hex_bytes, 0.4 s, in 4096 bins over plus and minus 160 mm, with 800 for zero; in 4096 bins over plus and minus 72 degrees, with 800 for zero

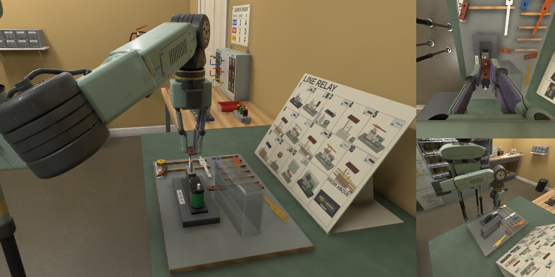R -36 268 645, 0 100 0, 97 0 22, 17. Base. Camera 1266, 1 37 93, 100 -1 0

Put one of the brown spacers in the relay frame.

8037FB82E8008007F1EF1800800800
